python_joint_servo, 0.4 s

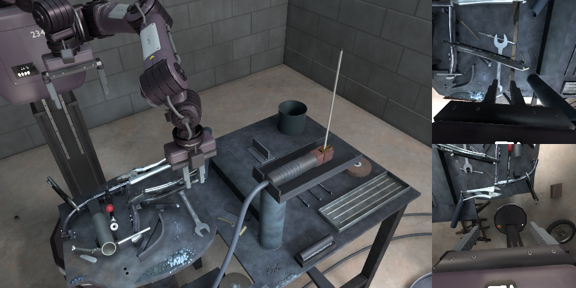R joints 155 -2 -118 103 -41 57 -157, 368 73 1157, 0 0 -100, 0 -100 0, 110. L joints 104 16 -121 42 -81 29 112, 652 236 1000, 1 -1 -100, 6 100 -1, 26. Torso joints 741. Camera 1204 11 1597, -68 36 -63, 50 86 -5
right.servo_j([2.712, -0.027, -2.066, 1.792, -0.716, 0.992, -2.733])
right.gripper.move(0.110)
left.servo_j([1.819, 0.276, -2.110, 0.741, -1.412, 0.509, 1.952])
left.gripper.move(0.026)
torso.move(0.741)

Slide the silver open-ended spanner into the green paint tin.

right.servo_j([2.713, -0.027, -2.065, 1.791, -0.716, 0.995, -2.733])
left.servo_j([1.796, 0.208, -2.207, 0.731, -1.324, 0.580, 2.031])
torso.move(0.740)
